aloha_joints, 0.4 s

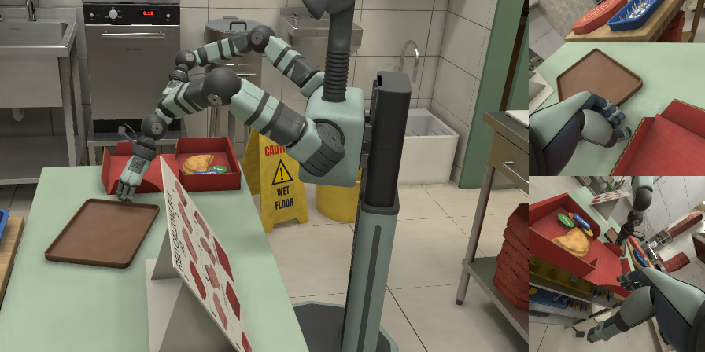R joints 128 23 2 67 -58 -50 -49, 568 -185 956, 4 20 -98, 15 97 21, 81, tips 12 -11 103, 18 89 104, 3 89 105, -11 90 102. L joints 128 10 35 86 65 -14 69, 590 229 881, 31 -20 -93, -5 -98 19, 14, tips 12 -26 104, 17 -53 105, 3 -53 106, -10 -53 102. Torso joints 623. Base. Camera 42 1640 1674, 11 -89 -44, -99 -14 5
[2.227, 0.172, 0.603, 1.498, 1.131, -0.252, 1.204, 0.18, 0.012, -0.026, 0.104, 0.017, -0.053, 0.105, 0.003, -0.053, 0.106, -0.010, -0.053, 0.102, 2.230, 0.405, 0.036, 1.163, -1.016, -0.881, -0.857, 1.00, 0.012, -0.011, 0.103, 0.018, 0.089, 0.104, 0.003, 0.089, 0.105, -0.011, 0.090, 0.102, 0.623, 0.000, 0.000, 0.000]

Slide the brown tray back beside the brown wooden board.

[2.194, 0.201, 0.547, 1.377, 1.112, -0.285, 1.144, 0.17, 0.012, -0.025, 0.104, 0.018, -0.053, 0.105, 0.003, -0.053, 0.105, -0.010, -0.053, 0.102, 2.229, 0.405, 0.038, 1.161, -1.016, -0.882, -0.856, 1.00, 0.013, -0.010, 0.103, 0.018, 0.089, 0.104, 0.003, 0.089, 0.105, -0.011, 0.089, 0.102, 0.623, 0.000, 0.000, 0.000]
